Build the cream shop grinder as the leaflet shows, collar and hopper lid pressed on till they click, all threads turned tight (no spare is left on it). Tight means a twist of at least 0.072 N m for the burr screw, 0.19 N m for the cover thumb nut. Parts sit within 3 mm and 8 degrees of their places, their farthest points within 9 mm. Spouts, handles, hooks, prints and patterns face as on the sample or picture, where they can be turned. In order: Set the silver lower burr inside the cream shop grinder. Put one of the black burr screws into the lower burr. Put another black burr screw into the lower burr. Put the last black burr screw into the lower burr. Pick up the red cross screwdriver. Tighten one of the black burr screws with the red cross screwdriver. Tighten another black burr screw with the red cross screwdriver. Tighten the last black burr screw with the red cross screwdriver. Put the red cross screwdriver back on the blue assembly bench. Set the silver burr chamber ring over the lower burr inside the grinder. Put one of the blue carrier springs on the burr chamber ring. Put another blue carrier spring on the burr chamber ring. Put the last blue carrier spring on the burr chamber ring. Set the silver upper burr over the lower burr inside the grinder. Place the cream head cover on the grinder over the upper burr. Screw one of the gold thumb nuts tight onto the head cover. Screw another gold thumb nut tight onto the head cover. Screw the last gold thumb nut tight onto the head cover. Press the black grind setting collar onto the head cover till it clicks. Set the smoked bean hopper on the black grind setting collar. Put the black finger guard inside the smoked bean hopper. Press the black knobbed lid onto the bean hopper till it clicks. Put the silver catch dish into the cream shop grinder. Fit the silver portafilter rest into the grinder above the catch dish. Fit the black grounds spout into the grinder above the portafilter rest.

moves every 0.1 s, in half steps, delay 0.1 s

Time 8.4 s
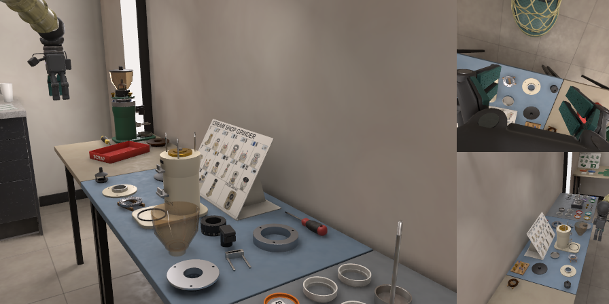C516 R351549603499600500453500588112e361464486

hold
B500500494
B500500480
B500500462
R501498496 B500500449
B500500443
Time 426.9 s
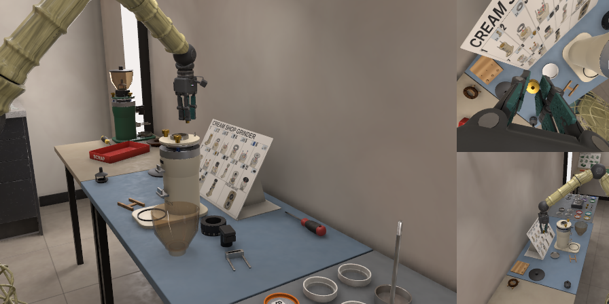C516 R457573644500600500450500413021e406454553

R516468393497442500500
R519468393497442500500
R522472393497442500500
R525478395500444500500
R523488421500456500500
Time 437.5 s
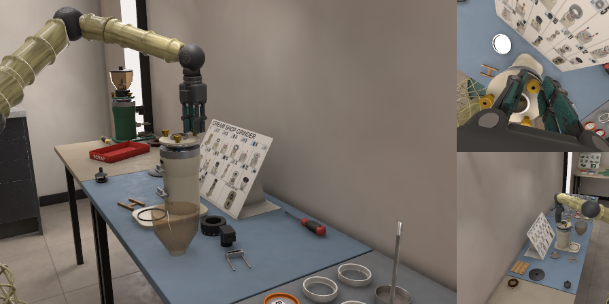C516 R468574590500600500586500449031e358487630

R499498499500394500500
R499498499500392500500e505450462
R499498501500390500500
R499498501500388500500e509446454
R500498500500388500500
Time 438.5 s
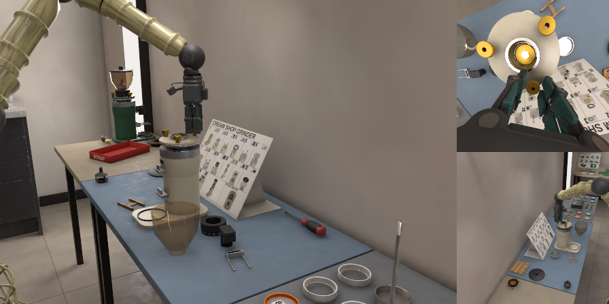C516 R468574590499600500498500600031e364457603

R500498500501388501500e527452419
R499498499501388501500
R500498500500388500500
R500498500500390500500e533466413
R500498500500390500500
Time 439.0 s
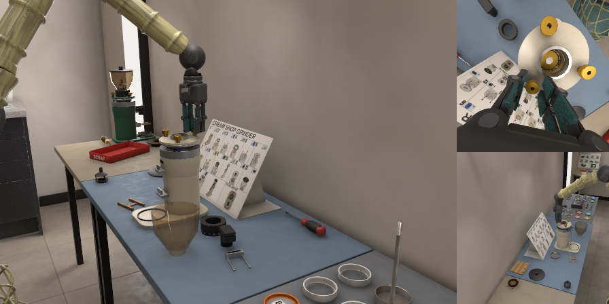C516 R468574590499600500411499545031e372444579

R499500501500388500500e538476408
R499500499501388501500
R499498499501390501500e541490405
R500498500501390499500
R499498501500388500500
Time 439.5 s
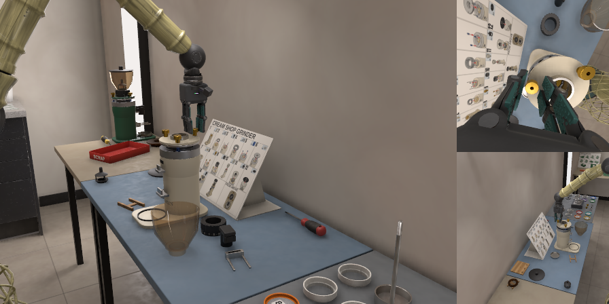C516 R468574590499600500418499443031e383439554

R499498501500388500500e548506409
R500500500500390500500
R500500500500388500500
R500500500501392501500e549528410
R499500499501396501500
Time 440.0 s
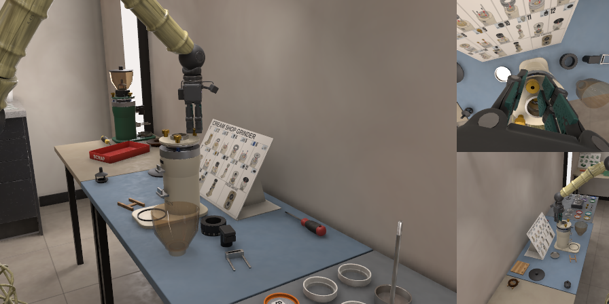C516 R468573590500600499501499400031e396442528

R499500501500416500500
R499498501500442500500
R499498501500470500500
R497498500500490500500
R497500500
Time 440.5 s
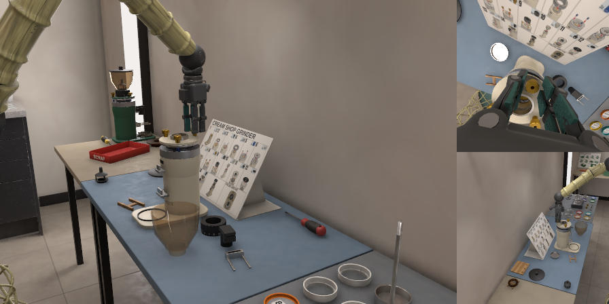C516 R468573590500600500565500424031e405448512

hold
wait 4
R499498501500500500469
hold
hold
hold
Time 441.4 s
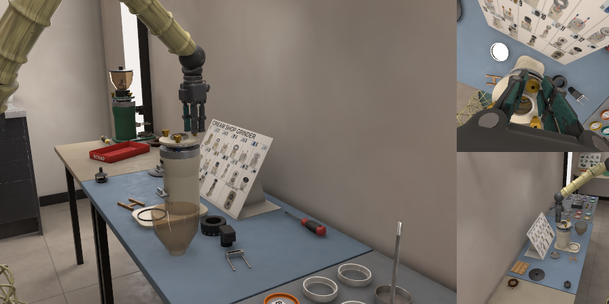C516 R468573590499600500564500423022e405449512

hold
R497500500500518500500
R497500500500542500500
R497500500500570500500
R497500500500594500500e453468579
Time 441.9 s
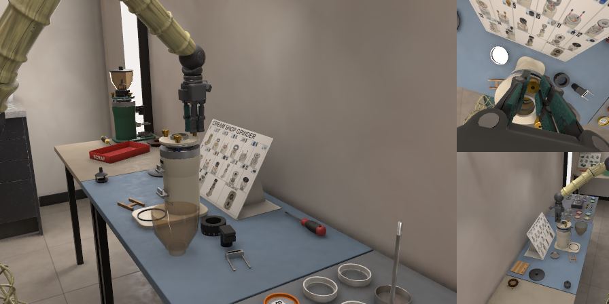C516 R468573590499600500552500415021e403447515

R497500500500606500500
R497500500497610500500
R499500499497610500500
R499500499497608500500e450486600
R499500499497608500500
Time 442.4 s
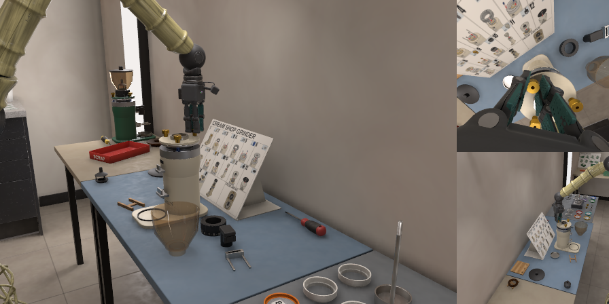C516 R468573590499600501457500410021e391440537

R497500500497610500500
R497500500497608500500e453506606
R496500499497608500500
R497500500497610500500
R496500499497610503500e460526601
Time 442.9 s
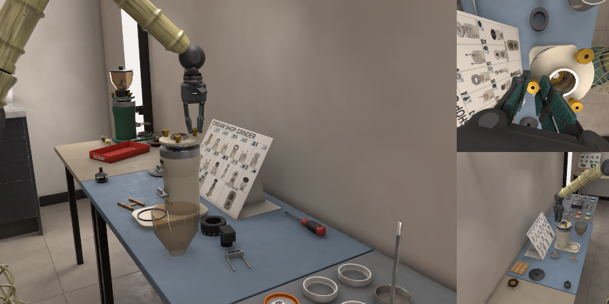C516 R468574590500600501400500491021e378440563

R496500499499608501500
R496500499497608500500
R496500499499608501500e466544596
R497500500499608501500
R497500500499608501500
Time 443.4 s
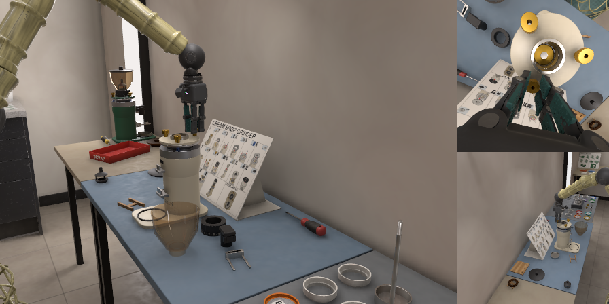C516 R468574590500600501443499582021e368448588

R497500500499610501500e474556582
R497500500499608501500
R497500500499608501500e481560572
R497500500499608501500
R497500500497608500500
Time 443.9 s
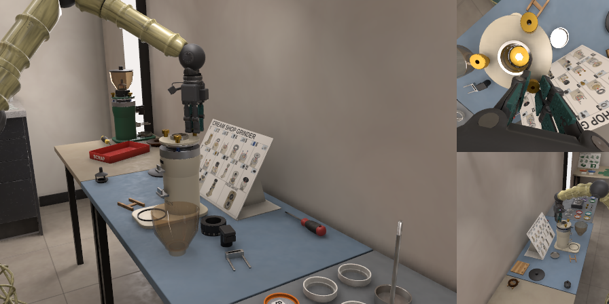C516 R468574590500600502543499590021e362463609

R497500500499608501500e487562559
R497500500499610501500
R497500500499610501500
R497500500499608501500e494556543
R497500500499608501500
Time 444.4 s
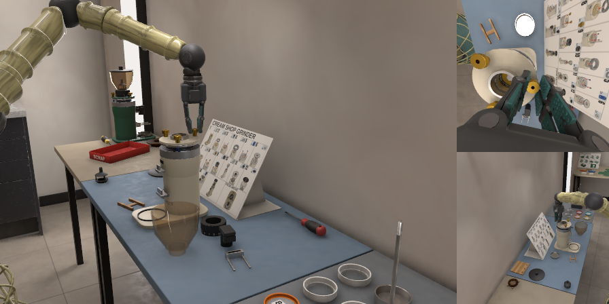C516 R468574590500600501600500508021e359478623

R497500500499606501500e496554534
R497500500500604500500
R497500500500604500500e499548528
R497500500499602501500
R497500500499604501500e501546523
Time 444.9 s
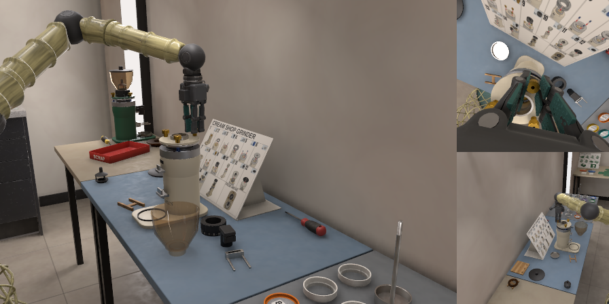C516 R468574590500600501560501420021e358492632

R497500500500594500500
R497500500500576500500e501532514
R497500500500552500500
R497500500499524501500
hold
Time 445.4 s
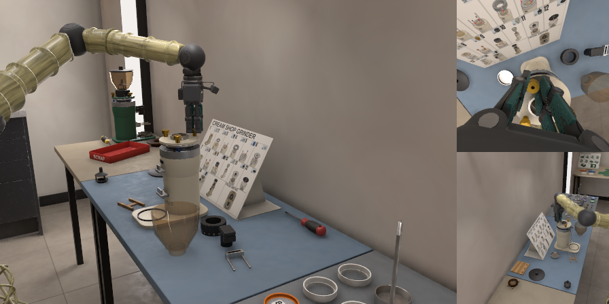C516 R468574590500600501486501401021e358501636

R497500500500500500500
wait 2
R497500500500498500510
R497500500500496500500
R497500500500482500500
R497500500500462500500
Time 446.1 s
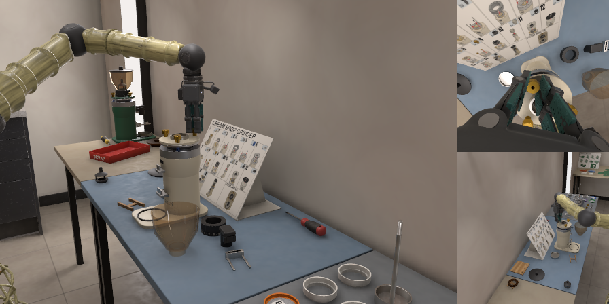C516 R468574590500600501485501401021e358501636

R497500500500432500500e499476489
R497500500500406500500
R499500499500396500500e500458479
R499498499500394500500
R500498500500394500500e502456477
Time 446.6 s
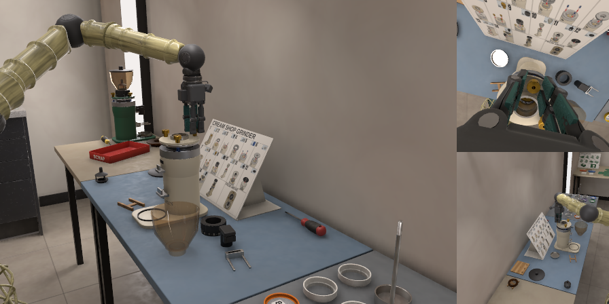C516 R468574590500600501558501419031e358493633

R500498500500394500500
R500500500500394500500e503452470
R499498499500392500500
R499498499500392500500e504450463
R499498501500390500500
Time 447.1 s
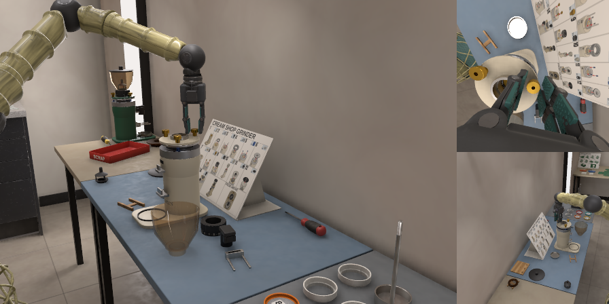C516 R468574590500600501600500508031e359480625

R499500501500390500500e508446456
R499498499500388500500
R499498499500388500500e512446448
R499498499500388500500
R499498501500390500500e517446437
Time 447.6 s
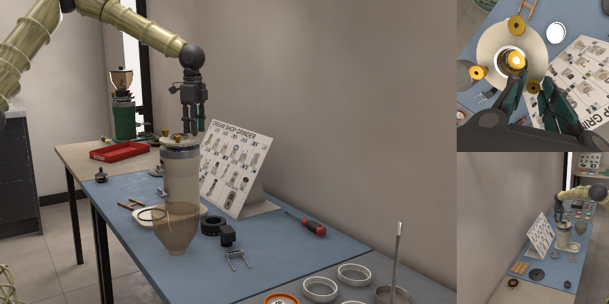C516 R468574590500600500541500591031e361465611

R500498500500390500500
R499498499500388500500e525448425
R499498499501390501500
R499498501500390500500e529456418
R500500500500390500500e529462418
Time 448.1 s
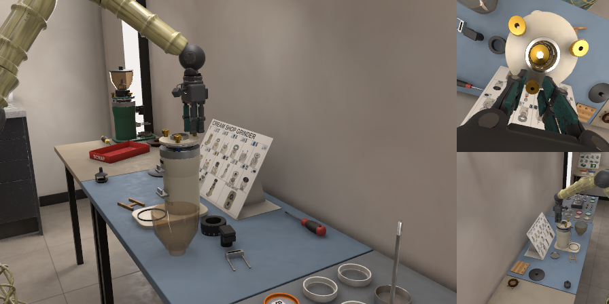C516 R468574590499600500440499580031e368450591

R500500500500390500500
R500498500500390500500e535468411
R499498499500388500500
R497498500501390501500e540482409
R500500500501390501500
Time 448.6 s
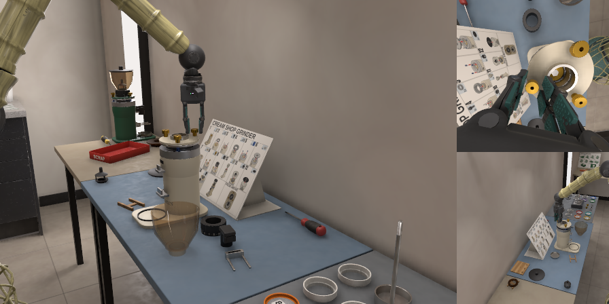C516 R468574590499600500401499485031e377441567

R500500500500390500500
R500500500500388500500e545498406
R499498501500390500500
R499498501500390500500e547510407
R499500499501390501500
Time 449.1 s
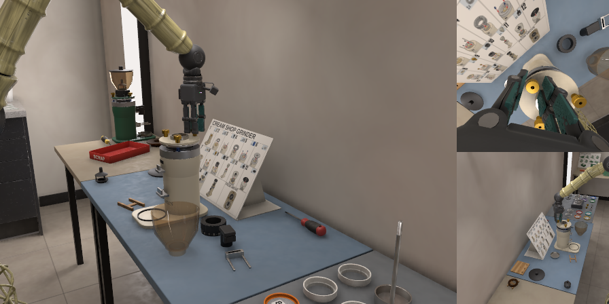C516 R468574590500600499466499406031e389439541

R500500500501392501500e549524410
R500500500500396500500
R497500503500418500500
R496498502500444500500
R499498499500470500500
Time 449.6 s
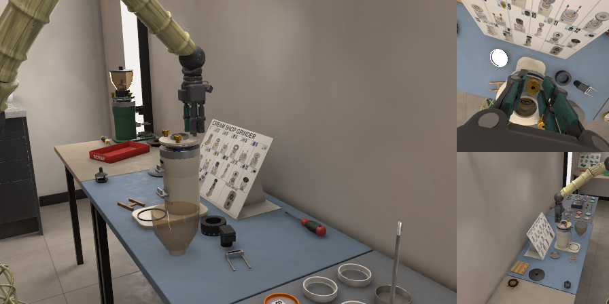C516 R468574590499600500554500416031e402446518

hold
R499500501500498500500
hold
hold
hold
R499498501
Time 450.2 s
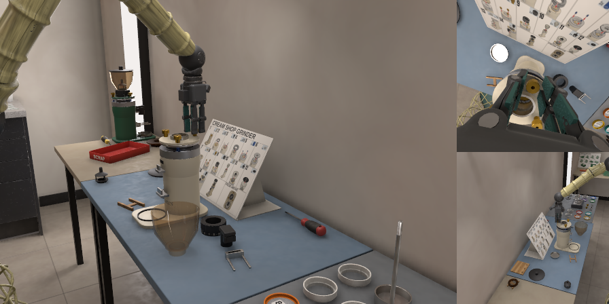C516 R468574590499600500562500421031e404447515

hold
R499498501500500500469
hold
hold
hold
R499498501500502500500
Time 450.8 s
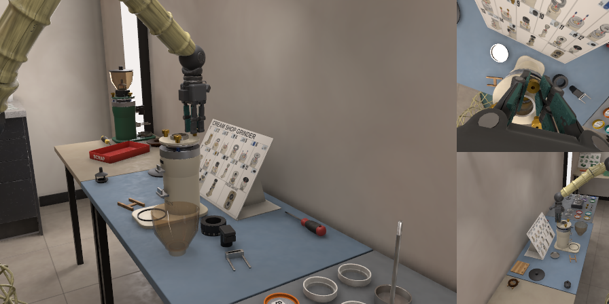C516 R468574590499600500562500421021e404447515

R499498501500518500500
R499498501500542500500
R499500501500570500500e467476557
R499500501500594500500
R499500501499606499500
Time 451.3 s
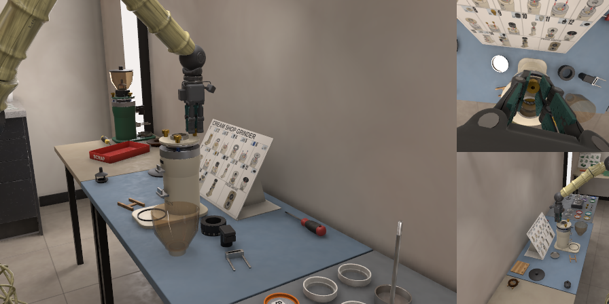C516 R468574590499600500525501403021e400444521

R499498501499608499500e448476596
R500498500499606499500
R499498499497608500500e450490600
R499498499497608500500
R499498499497608500500
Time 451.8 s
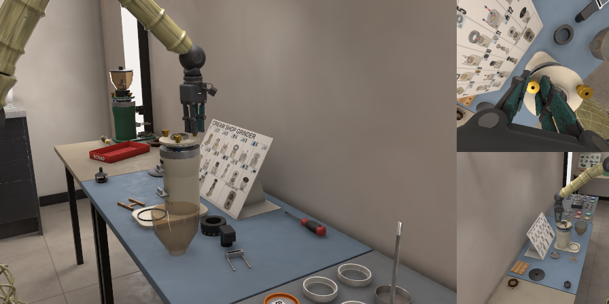C516 R468574590499600501429500430021e387439545

R497500500497608500500e455510603
R497500500497608500500
R497500500497606500500e458522603
R497500500499608501500
R497500500499608501500e464534597
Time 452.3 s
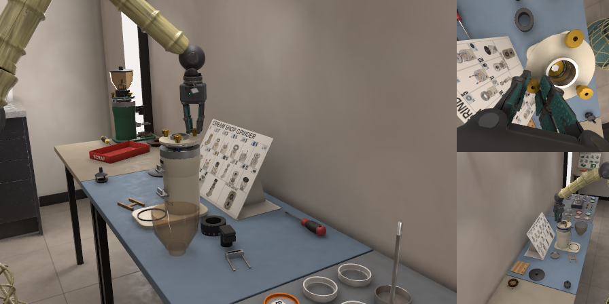C516 R468574590500600501401500515021e375442571

R497500500499608501500
R497500500499606501500
R497500500497608500500e470550589
R497500500497608500500
R497500500499608501500e474558582
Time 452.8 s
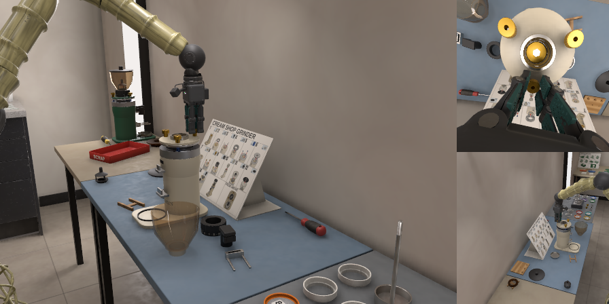C516 R468574590500600501473499596021e366452594

R497500500499608501500
R497500500499608501500
R499500501499608501500e485560564
R499500501499608501500
R499500501497608500500e490558553
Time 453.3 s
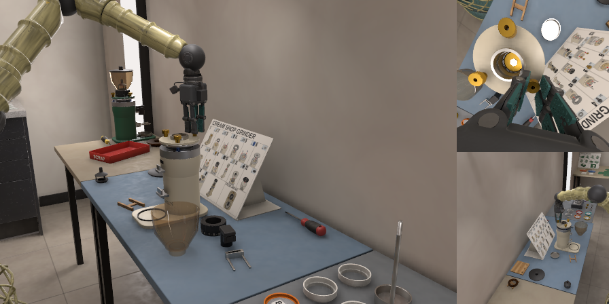C516 R468574590500600501562499579021e361467614

R499500501499608501500e491558549
R499500501499608501500
R499500501499606501500e496554537
R499500501500606500500
R499500501500608500500e497552533
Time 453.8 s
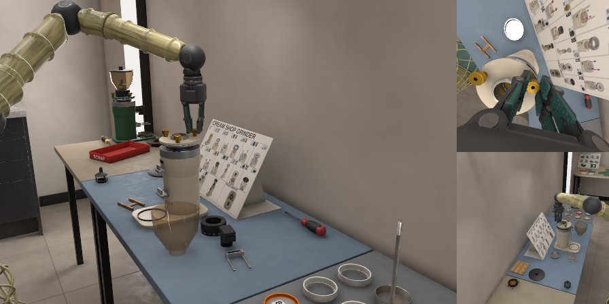C516 R468574590500600500597500477021e358482626

R499500501500608500500
R499500501500606500500e501546525
R499500501500604500500
R499500501500604500500e502544521
R500500500500592500500
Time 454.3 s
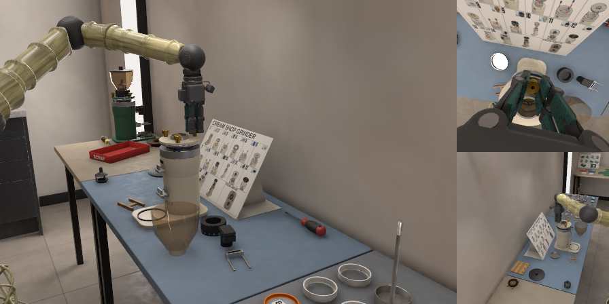C516 R468574590500600501531501405021e358495634

R500500500500572500500e502530513
R500500500500548500500
R500500500500522500500
hold
hold
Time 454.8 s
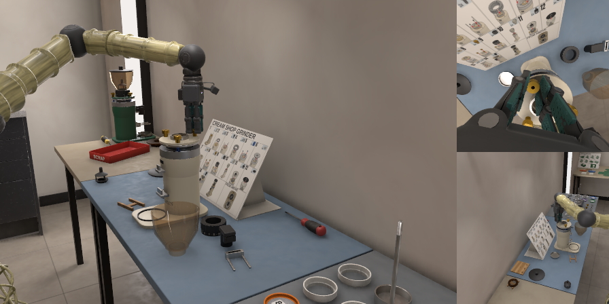C516 R468574590500600501483501401021e358502637

R500500500500498500510
R500500500500496500500
R500500500500482500500
R499498499500462500500
R500498497500432500500e499476489
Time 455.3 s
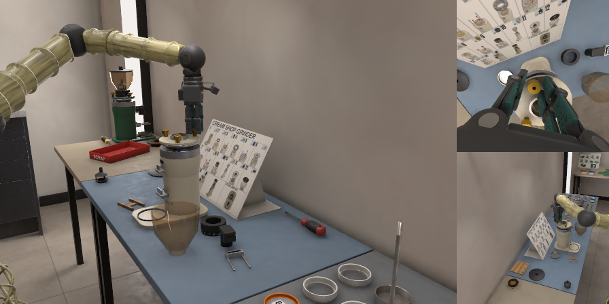C516 R468574591500600501493501400031e358501637

R499500499500406500500
R500498500500398500500e501460482
R499498499500398500500
R499498499500398500500e499458477
R497498500500394500500
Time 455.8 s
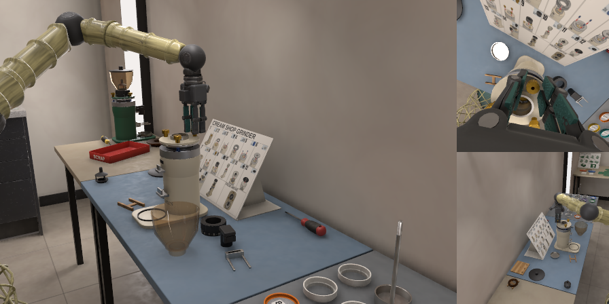C516 R468574591500600501574501432031e358492632

R499500501500392500500e501452472
R500498500500392500500
R499498499500394500500e504452466
R499498499500394500500
R497498500500392500500e506448457
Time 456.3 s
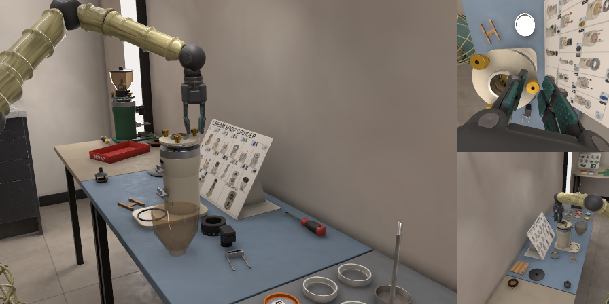C516 R468574590499600500596500528031e359478623

R500498500500390500500
R500498500500388500500e512444448
R499498499500388500500
R497500500500388500500e515446438
R500498500500388500500
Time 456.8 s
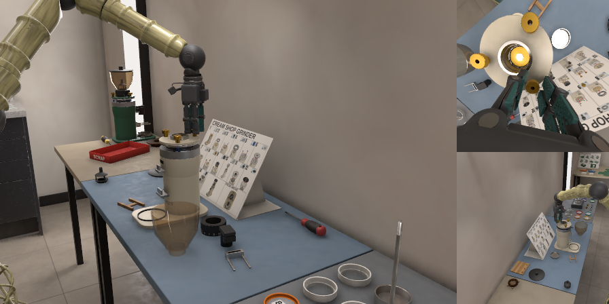C516 R468574590499600500532500595031e362463609

R500498500500388500500e522448428
R500498500501388501500
R499498499501386501500e529452418
R499498499501390499500
R499500501500388500500
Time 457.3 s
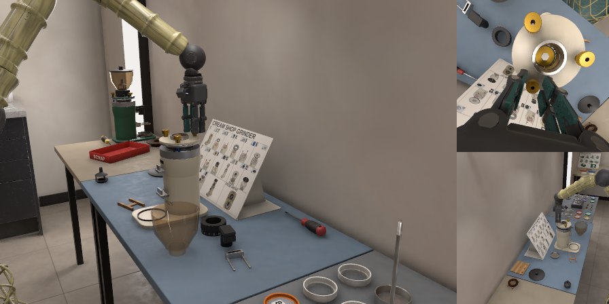C516 R468574590499600500423499564031e369449588

R500498500500388500500e535468411
R501498499500388500500
R499500499500390500500
R499500501500390500500e541486407
R500500500501394501500
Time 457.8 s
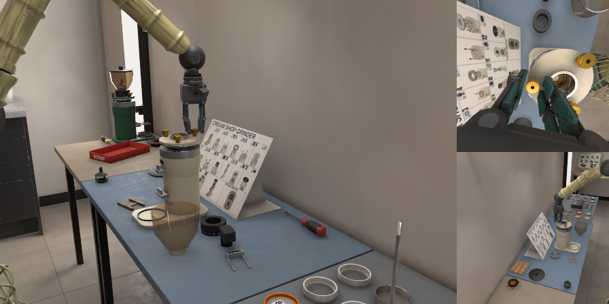C516 R468574590500600500407499463031e379440563

R500498500501410501500e536496425
R500498500500438500500
R497498503500464500500
R496498502500486500500
R499500499
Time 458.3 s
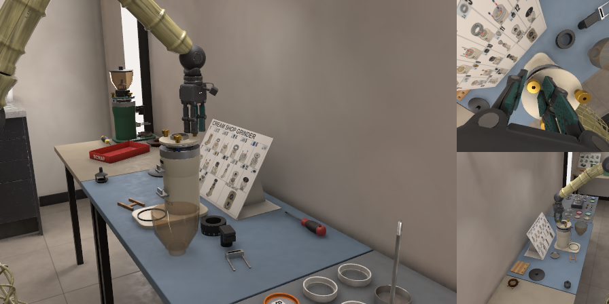C516 R468574591499600500447499415031e387439546

hold
hold
hold
R499500499
R500500497
R500500497500500500469
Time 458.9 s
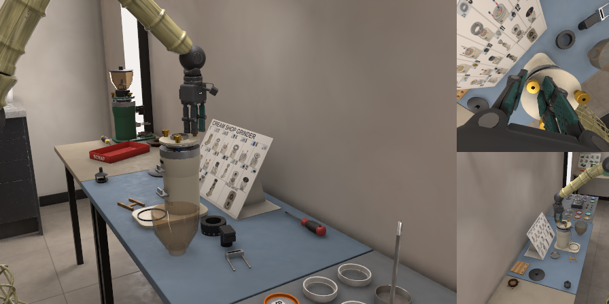C516 R468574590499600500447499415031e387439545

hold
hold
hold
R499498499500504500500
R499498499500526500500
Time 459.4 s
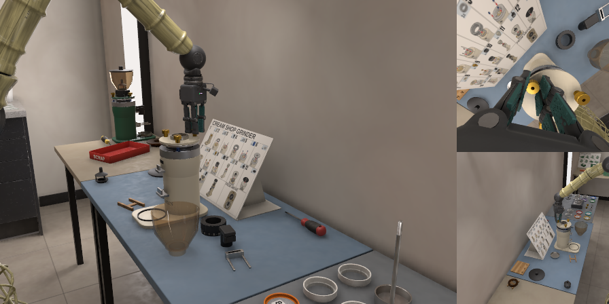C516 R468574590499600500447500415021e388439545

R497498500500552500500
R497498500500578500500
R497498500499600499500e456506590
R499498499499610499500
R497498500497610500500e454518604
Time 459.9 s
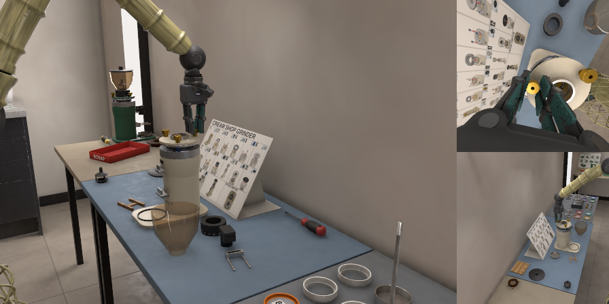C516 R468574590499600501409500458021e381439558

R499498499497610500500
R499498499497610500500e458532603
R499498499497610500500
R499498499497610500500
R499498499497608500500e468550595
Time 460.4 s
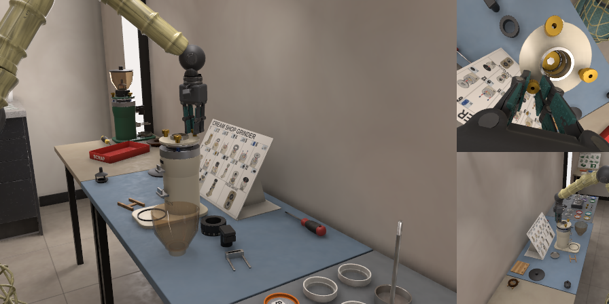C516 R468574590499600501419499558021e371446583

R499498499497610500500
R500498500497610500500
R499498499497610500500e476560580
R499498499497608500500
R499498499497608500500e481562569
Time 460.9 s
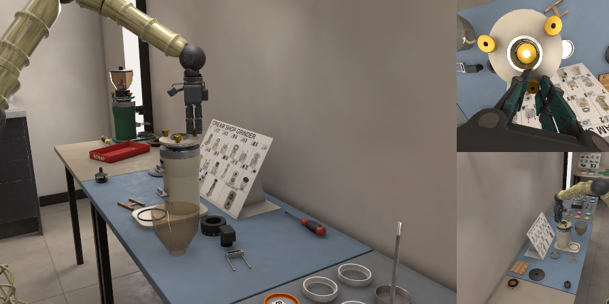C516 R468574590499600501510499599021e363460605

R500498497497610500500
R500498497497608500500e489562557
R499498499497594500500
R499498499497582500500
R499498499497572500500e496542531
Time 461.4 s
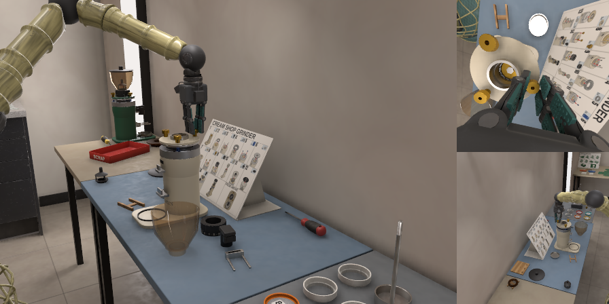C516 R468574591500600501589500545021e360475620

R499498499497564500500
R499498499497562500500
R500498497500562500500e500532521
R499498499500560500500
R499498499499560501500
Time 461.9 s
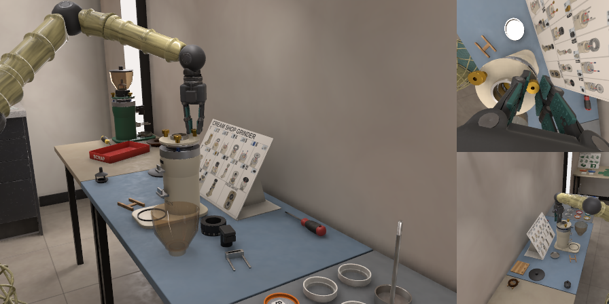C516 R468574591500600501599500483021e359484627

R499498499500550500500
R499498499500540500500e499522513
R499498499500522500500
hold
R499498499500504500500
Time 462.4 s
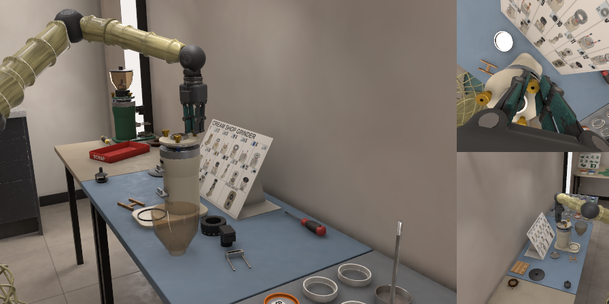C516 R468574590500600501585501447021e358489630

hold
hold
R499498499500510500500
R499498499500522500500
R499498499500538500500
